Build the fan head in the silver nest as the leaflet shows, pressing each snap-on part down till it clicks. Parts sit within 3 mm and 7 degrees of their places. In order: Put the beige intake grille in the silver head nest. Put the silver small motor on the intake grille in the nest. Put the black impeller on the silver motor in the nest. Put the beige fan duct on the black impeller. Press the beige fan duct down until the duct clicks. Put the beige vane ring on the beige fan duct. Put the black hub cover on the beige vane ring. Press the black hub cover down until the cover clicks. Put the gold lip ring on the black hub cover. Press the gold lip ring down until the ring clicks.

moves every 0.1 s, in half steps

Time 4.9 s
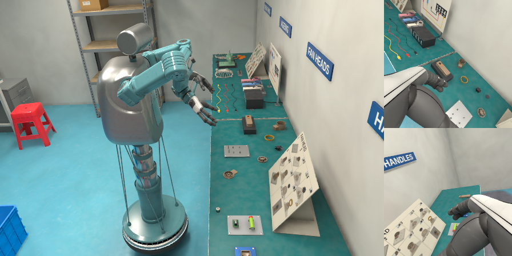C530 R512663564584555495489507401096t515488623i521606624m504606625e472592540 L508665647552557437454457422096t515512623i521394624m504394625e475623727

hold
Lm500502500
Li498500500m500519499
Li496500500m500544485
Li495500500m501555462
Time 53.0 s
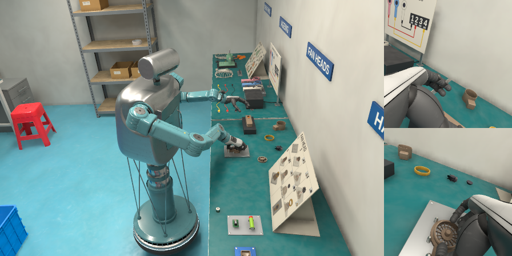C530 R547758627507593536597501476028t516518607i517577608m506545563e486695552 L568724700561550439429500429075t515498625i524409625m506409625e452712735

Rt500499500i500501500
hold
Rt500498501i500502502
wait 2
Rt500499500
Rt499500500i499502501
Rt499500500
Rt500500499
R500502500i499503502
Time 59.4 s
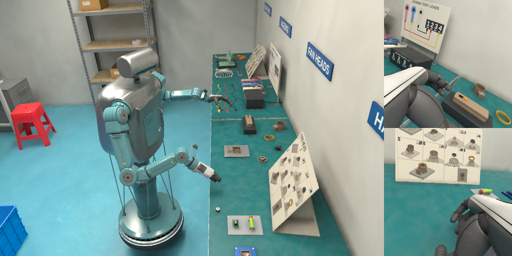C530 R507749552534587536572501430031t516515608i516579608m506543574e403729543 L540724710561550438429500429075t515498625i524409625m506409625e424712745

R493494462501508498500t501510499i501490500
R490492436503512497500t500503500i500499500
R487492415503516497500t500504499i500497499m500500499
R485496398503520495500i500496500m500500501
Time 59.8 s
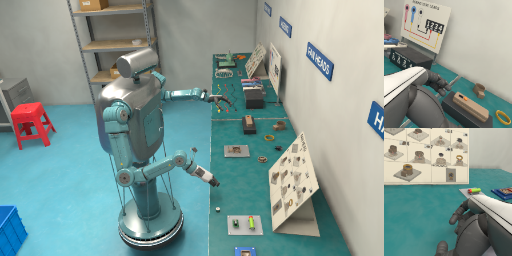C530 R505747540538586535566501425023t517521607i516574608m506543574e400728540 L539724710561550438429500430075t515498625i524409625m506409625e424712745

R484502391503520495500
R482508390503520495500t500501500i500496500
R483514393503522495500t500503500i500498500
R484520400503522495500t500502500i500497499m500500499e485488480
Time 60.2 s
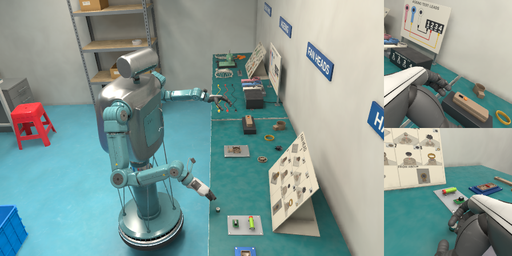C530 R502748520546584531556500417018t516523606i517568608m506543574e395726535 L539724710561550438429500430075t515498625i524409625m506409625e424712745

R486524410502518496500i500499500m500501500e489488482
R489520429502514496500i500499500
R492514455501510498500t501503499i501497499m500500498
R497506479t501501500i500501500m499500500
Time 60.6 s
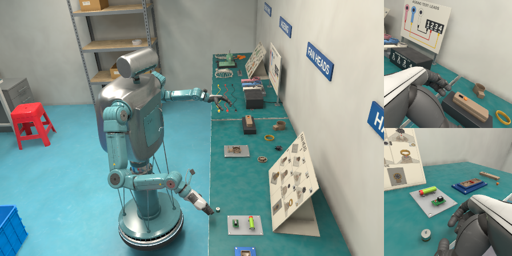C530 R499753502551582526545501411014t517526606i517566608m506544574e394724532 L539724710561550438429500430075t515498625i524409625m506409625e424712745

Ri500501500m500500501
R500500500m500500501
hold
R502502501
R516506509
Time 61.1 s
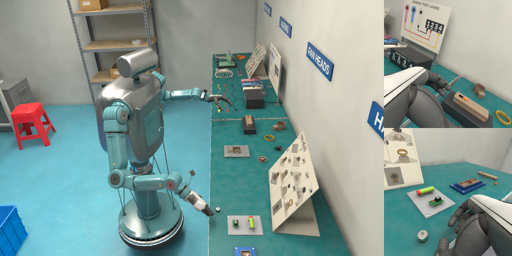C530 R499753501552582526544500410014t517526606i517567607m506544574e394724532 L539724710561550438429500429075t515498625i524409625m506409625e424712745

R529508518
R538512527
R540516527499500497500
R532520521
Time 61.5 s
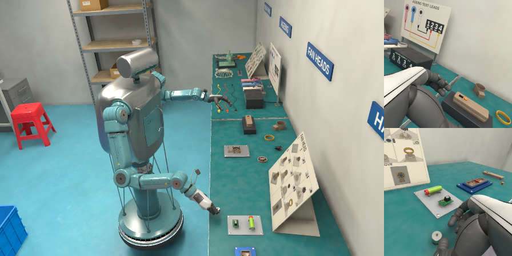C530 R506755505552582526544500410014t517526606i517567607m506544574e400726535 L539724710561550438429500429075t515498625i524409625m506409625e424712745

R521520512
R513518506
R507516503
R504512502
